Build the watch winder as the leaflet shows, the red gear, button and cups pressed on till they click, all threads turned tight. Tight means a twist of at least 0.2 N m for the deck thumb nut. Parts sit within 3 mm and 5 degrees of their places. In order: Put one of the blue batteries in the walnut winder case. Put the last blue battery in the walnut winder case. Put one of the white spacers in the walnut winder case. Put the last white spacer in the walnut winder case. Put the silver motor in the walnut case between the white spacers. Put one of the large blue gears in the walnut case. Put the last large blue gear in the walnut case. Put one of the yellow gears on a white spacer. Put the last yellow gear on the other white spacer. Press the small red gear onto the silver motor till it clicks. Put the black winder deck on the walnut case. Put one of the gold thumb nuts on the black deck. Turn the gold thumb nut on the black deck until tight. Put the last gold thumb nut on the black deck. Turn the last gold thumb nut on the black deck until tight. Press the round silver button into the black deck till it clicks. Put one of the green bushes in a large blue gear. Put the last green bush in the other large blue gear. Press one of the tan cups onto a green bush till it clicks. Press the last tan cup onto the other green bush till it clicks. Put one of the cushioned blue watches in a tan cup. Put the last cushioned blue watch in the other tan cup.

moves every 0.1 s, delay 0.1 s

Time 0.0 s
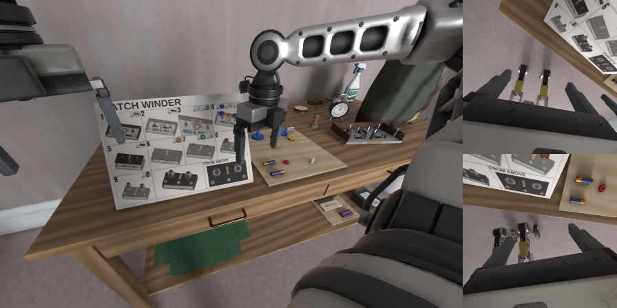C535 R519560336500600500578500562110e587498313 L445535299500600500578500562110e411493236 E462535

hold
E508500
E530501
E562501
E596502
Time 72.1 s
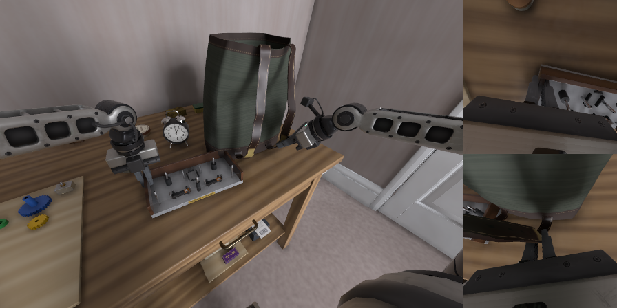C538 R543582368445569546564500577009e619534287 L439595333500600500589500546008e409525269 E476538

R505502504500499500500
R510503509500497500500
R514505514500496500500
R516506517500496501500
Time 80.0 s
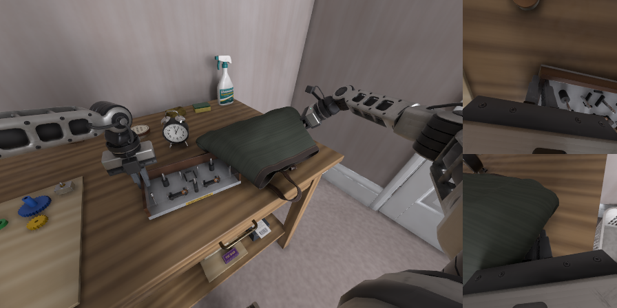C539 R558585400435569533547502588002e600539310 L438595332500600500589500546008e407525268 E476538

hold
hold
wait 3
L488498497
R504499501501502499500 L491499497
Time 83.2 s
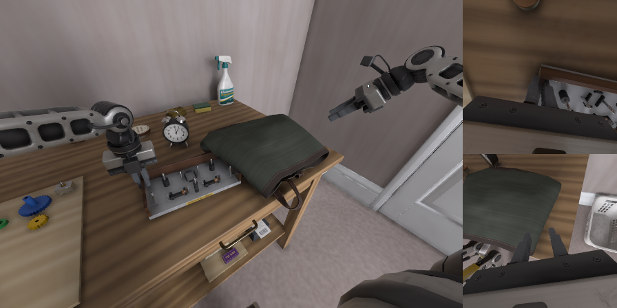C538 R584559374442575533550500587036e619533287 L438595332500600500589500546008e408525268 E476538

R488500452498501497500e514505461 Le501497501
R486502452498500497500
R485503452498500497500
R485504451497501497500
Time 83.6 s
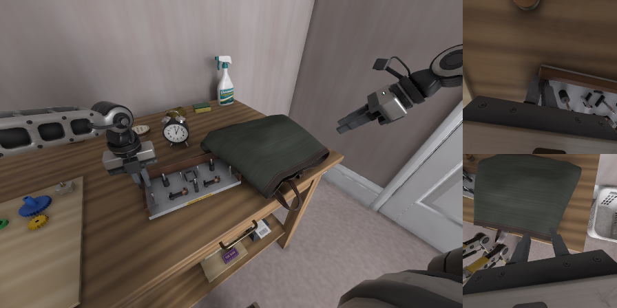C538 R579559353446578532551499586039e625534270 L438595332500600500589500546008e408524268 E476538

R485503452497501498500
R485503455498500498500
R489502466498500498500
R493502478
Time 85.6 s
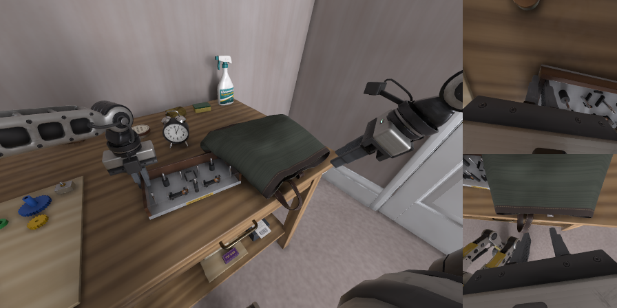C539 R565566327461586532565502576039e627533251 L438595332500600500589500546008e408524268 E476538

R476520495494516494500
R477520495494516494500
R479520496494515494500
R482519498494514495500
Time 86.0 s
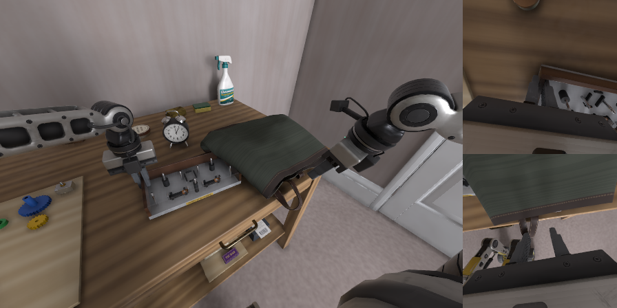C539 R555575325477592531581501559039e626530263 L438595332500600500589500546008e408524268 E476538

R486518500496510497500
R490518502
R493515504499501499500
R495510505
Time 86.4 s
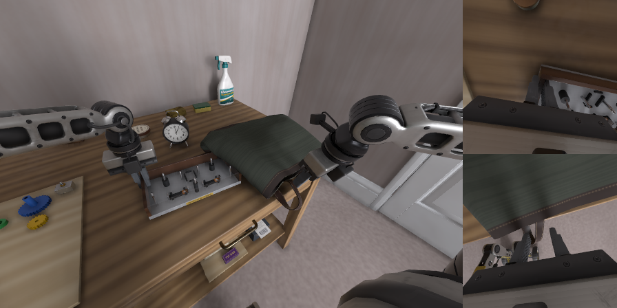C539 R549583326484595528587500550039e623531277 L438595332500600500589500546008e408524268 E476538

R498507504500500500500
R500504501
R500502500
R500502500
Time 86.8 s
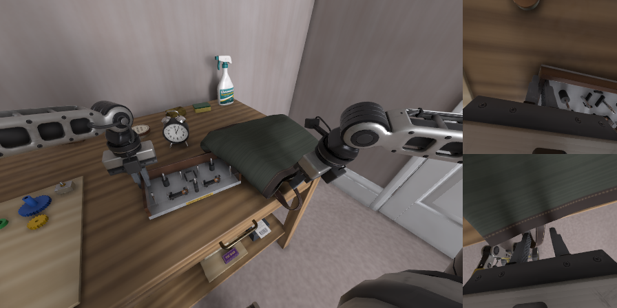C539 R548586327484595528587500549039e622532280 L438595332500600500589500546008e408524268 E476538

hold
hold
hold
R499505501
R498512503
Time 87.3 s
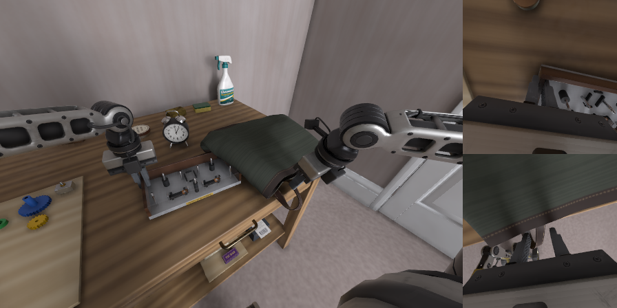C539 R548586327484595528587500549039e622532280 L438595332500600500589500546008e408524268 E476538

R497516505
R497517506
R497516506
R497514504
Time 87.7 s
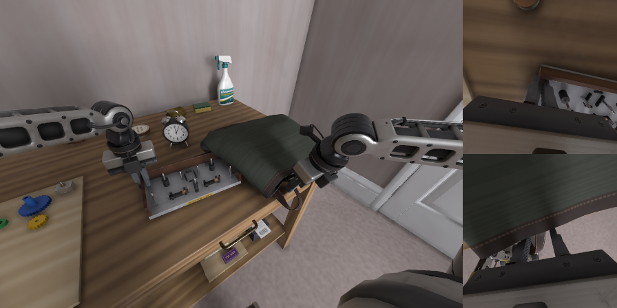C539 R547592329484595528587500549039e621532283 L438595332500600500589500546008e408524268 E476538

R498508502
hold
hold
R501500500500501500461
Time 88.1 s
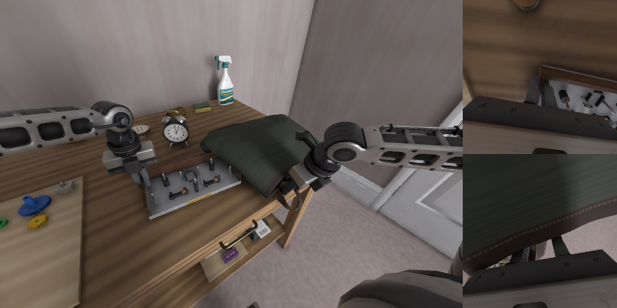C539 R546596330484595528587500549039e620533285 L438595332500600500589500546008e408524268 E476538

hold
hold
hold
R499498500
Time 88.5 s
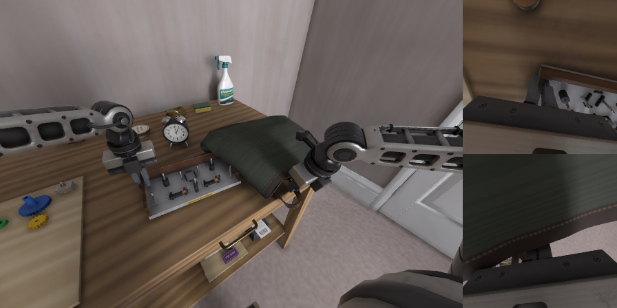C539 R547596330485595528587500548002e620533285 L438595332500600500589500546008e408524268 E476538

R499492500
R499485500
R499477501
R498471501
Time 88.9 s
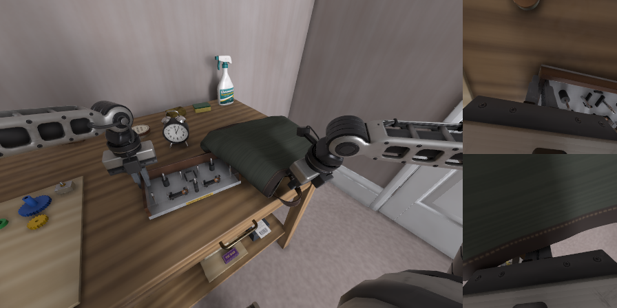C539 R546592330485595528587500549002e620533284 L438595332500600500589500546008e408524268 E476538

R498469502
R497470502
R497470503500499501500
R496469504
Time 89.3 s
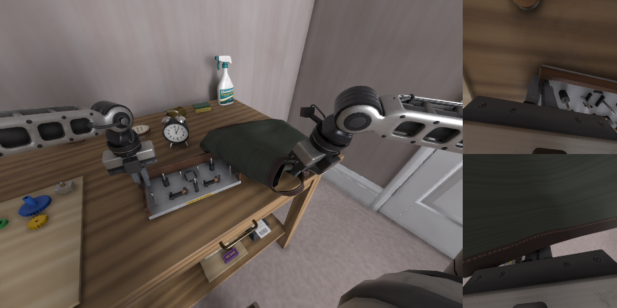C539 R545579331485595528587500549002e620533285 L438595332500600500589500546008e408524268 E476538

R495469506
R494469507501499500500
R493469508
R493469508501499501500
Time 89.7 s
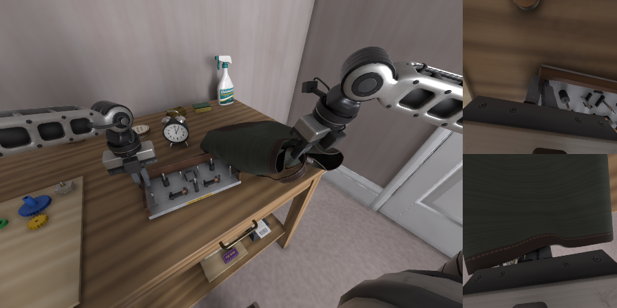C539 R543566334484594529587500550002e617533290 L438595332500600500589500546008e408524268 E476538

R493469509501499501500e489496516
R493469509501499501500e488493515
R492469509501499501500
R493470509
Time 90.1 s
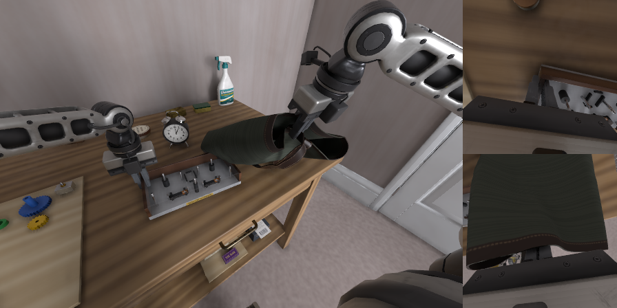C539 R540553338482594530586500551002e612531297 L438595332500600500589500546008e408524268 E476538

R494475507501499500500
R495481505
R497490503501500501500
R499496501
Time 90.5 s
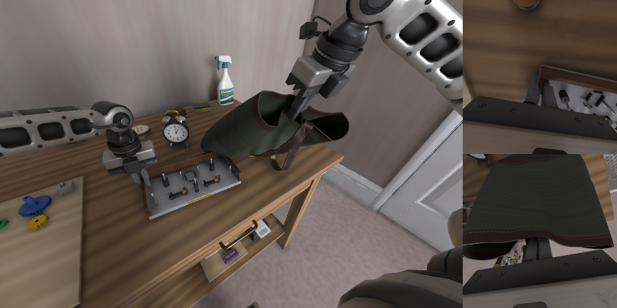C539 R538543340482593530585500552002e607528304 L438595332500600500589500546008e408524268 E476538

hold
hold
hold
R500500500
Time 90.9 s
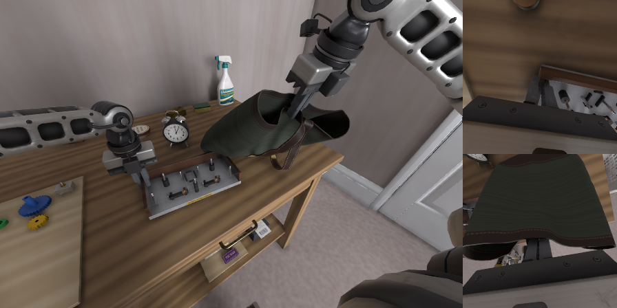C539 R538543340481593531586500552002e607528304 L438595332500600500589500546008e408524268 E476538

hold
hold
hold
hold
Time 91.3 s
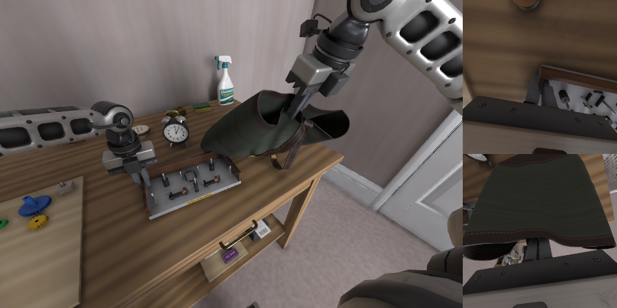C539 R538543340481593531586500552002e607528304 L438595332500600500589500546008e408524268 E476538

hold
R497492503
R494485506
R491478508
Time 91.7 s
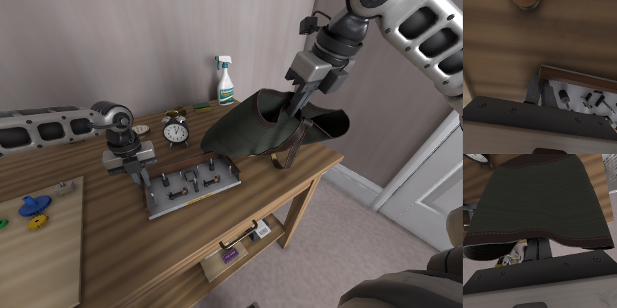C539 R537541341481593531586500552002e606528305 L438595332500600500589500546008e408524268 E476538

R490473510
R489471511e479484515
R488472511e483480510
R487473511e484474506
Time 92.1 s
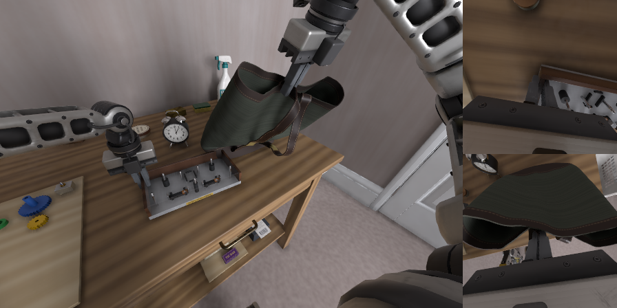C539 R533530346481593530586500552002e598523311 L438595332500600500589500546008e408524268 E476538

R487474512e485474504
R487477512501499500500e485477503
R487480512e486480502
R487482512501499501500e485481502
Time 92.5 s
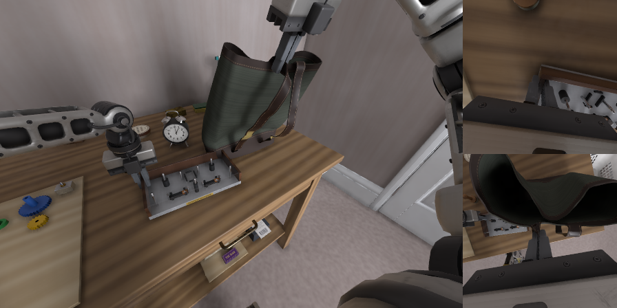C539 R527519351481593531585500552002e591513313 L438595332500600500589500546008e408524268 E476538

R487483512e485481501
R486483512501499501500e484481501
R485483512e482484502
R486484513501499500500e481487503
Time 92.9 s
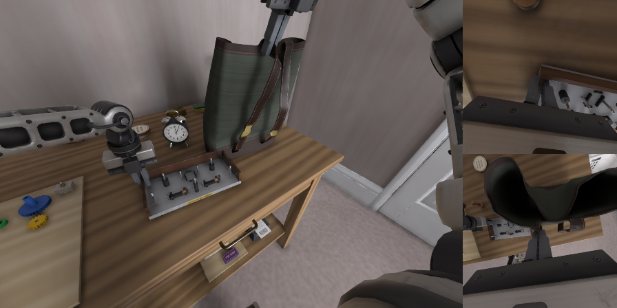C539 R521512356480593531585500553002e585505314 L438595332500600500589500546008e408524268 E476538

R486485513501498500500
R487486511
R489487508
R494491504
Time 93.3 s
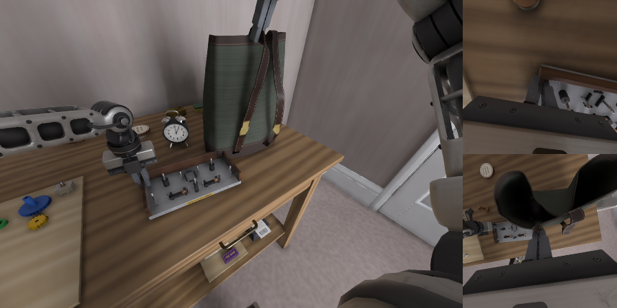C539 R515507362480593531584499555002e576500315 L438595332500600500589500546008e408524268 E476538

hold
hold
hold
R501497499500500501500
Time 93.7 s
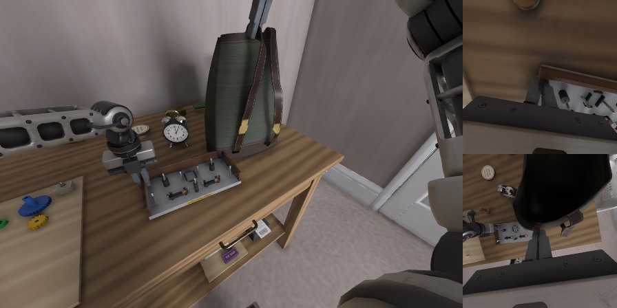C539 R514506363480593532584499555002e574499315 L438595332500600500589500546008e408524268 E476538

hold
hold
hold
hold
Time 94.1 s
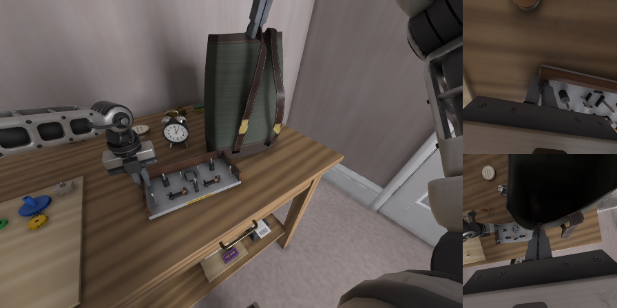C539 R514505363480593531584500555002e574499315 L438595332500600500589500546008e408524268 E476538

R500498499
hold
hold
hold
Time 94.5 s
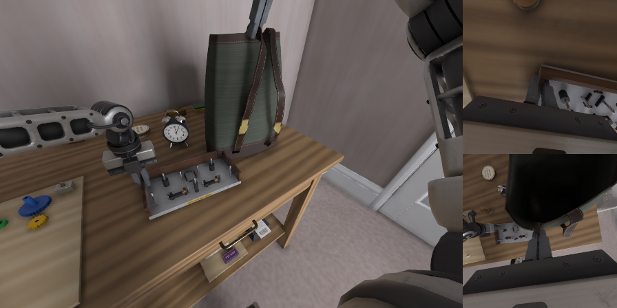C539 R514506363480593532584500555002e574499315 L438595332500600500589500546008e408524268 E476538

hold
hold
hold
hold
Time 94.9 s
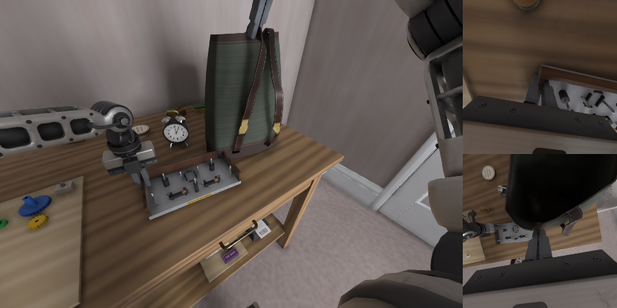C539 R514506363480593532584500555002e574499315 L438595332500600500589500546008e408524268 E476538

hold
hold
hold
hold
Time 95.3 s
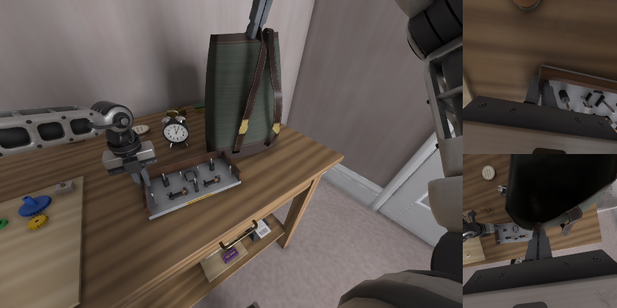C539 R514506363480593532584500555002e574499315 L438595332500600500589500546008e408524268 E476538

hold
hold
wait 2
R497494499
R495490500
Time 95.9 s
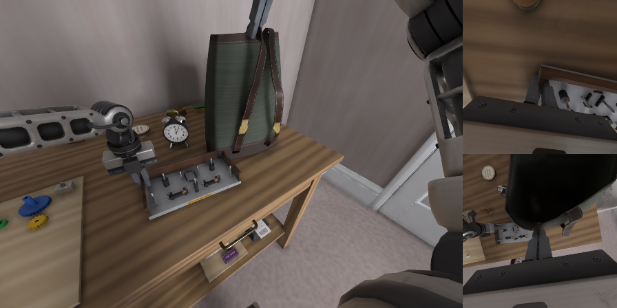C539 R514506363480593532584500555002e574499315 L438595332500600500589500546008e408524268 E476538

R493487500
R493485500
R492484500
R492484500
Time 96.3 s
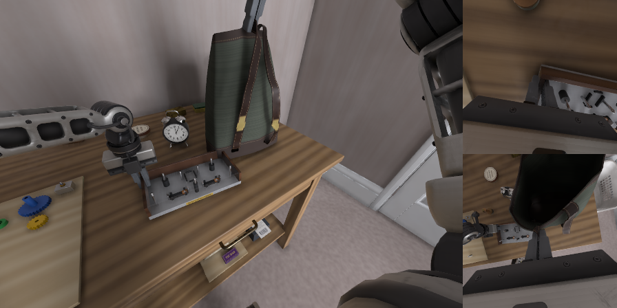C539 R511502363480593531584500555002e569496315 L438595332500600500589500546008e408524268 E476538

R494484500
R495484499
hold
R499490497 L499499499
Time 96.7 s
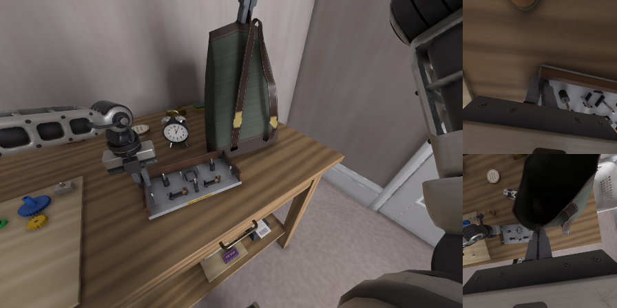C539 R508499364480593531584500555002e564494315 L438595332501600500589499545008e408524268 E476538

hold
hold
hold
hold
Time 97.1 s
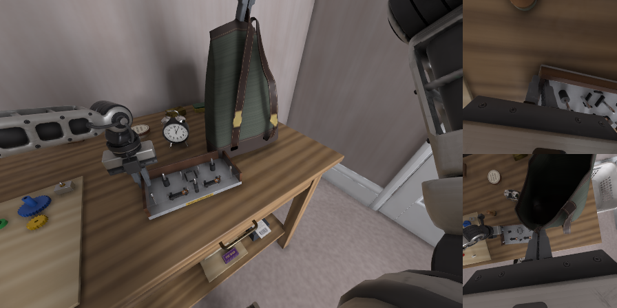C539 R508498364480593531584500555002e564493315 L438595332501600500589499545008e407524268 E476538

hold
hold
hold
hold
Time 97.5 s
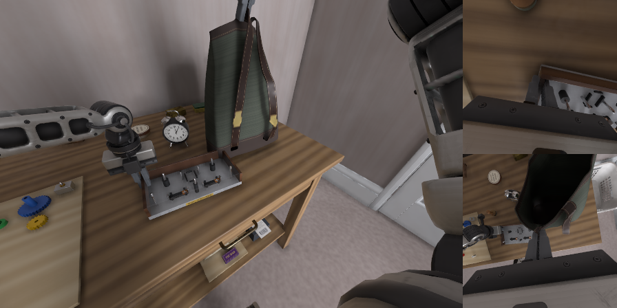C539 R508498364480593531584500555002e564493315 L438595332501600500589499545008e407524268 E476538

hold
hold
hold
R501495497
R502499498
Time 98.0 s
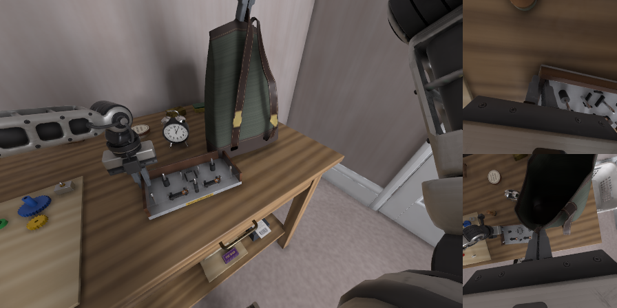C539 R508498364480593531584500555002e564493315 L438595332501600500589499545008e407524268 E476538

R502503499
R502506500
R501508500 L498498501500500500500
R501510500 L497498504501502500500
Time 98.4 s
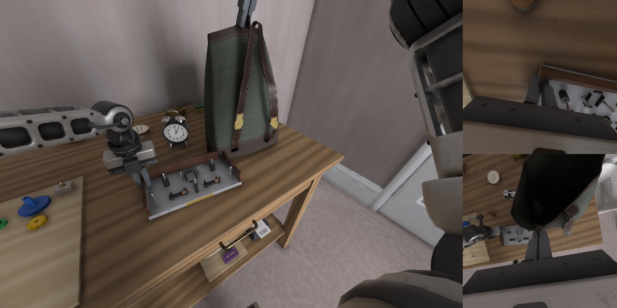C539 R508501365479593532584500555002e566496316 L438595332500600500589500545008e408524268 E476538

R501509501 L495497509501505500500
R501509502 L492496515501507500500
L490495519501509500500
L489494520501510500500
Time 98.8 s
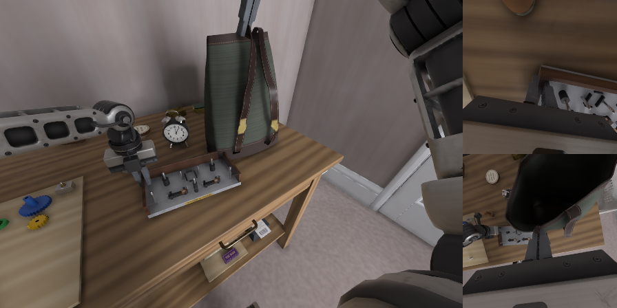C538 R509505365479592532584500555002e568498317 L437595335500600500591500542008e410526270 E476538

L489493520501510499500
L489493520502510500500
R499500499 L489493519501510499500
L489493519501509500500
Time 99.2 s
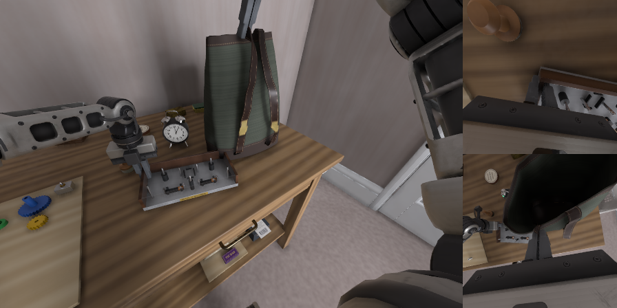C539 R509506365479593532584500555002e568498317 L435595342500600499595500531008e415529273 E476538

L490493517501507500500
L491493512501506499500
hold
L493493504
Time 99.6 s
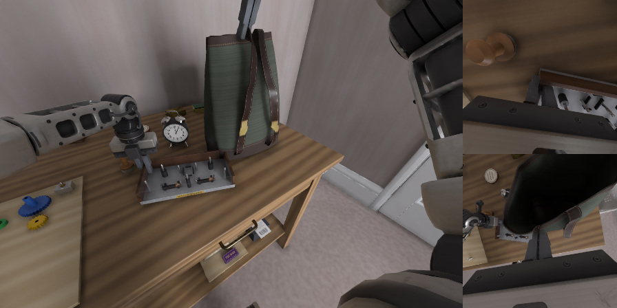C539 R509506365479593532584500555002e568498317 L433596348500600499597500523008e423532277 E476538

hold
hold
hold
hold
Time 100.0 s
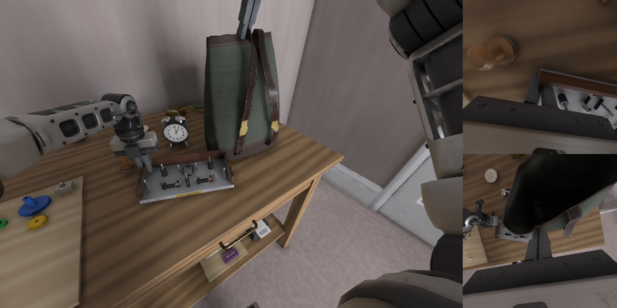C539 R509506365479593532584500555002e568498317 L433596348500600499598500522008e424532277 E476538

hold
R499498499
hold
R499498498
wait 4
R502500499 L495494501501501500500
R504501498e506499498 L497495500
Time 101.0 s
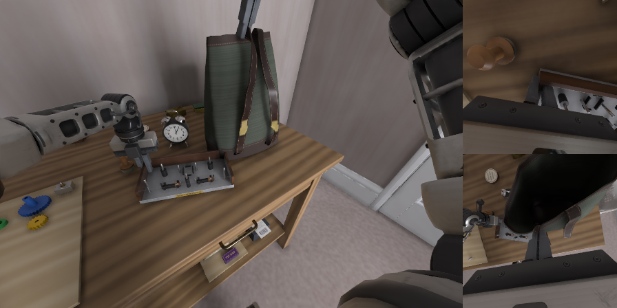C539 R508506365479593532584500555002e568498317 L433596348500600499598500522008e424532277 E476538

R506501497 L499496500500500500500
R505500497500500500540 L500496500500500500512
R503500498500500500540
R501500499500500500530 L501499499
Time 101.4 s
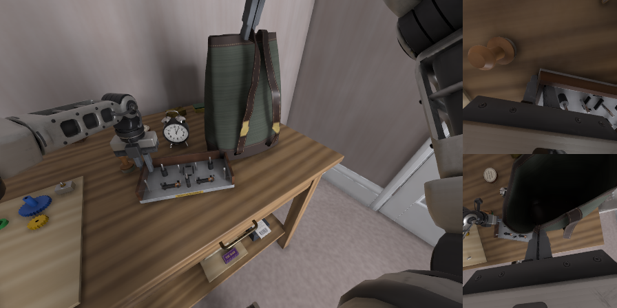C539 R511506365479593532584500555014e571499316 L433595349500600499597500522020e424532278 E476538

hold
R500500500
hold
R500499500 L500499500
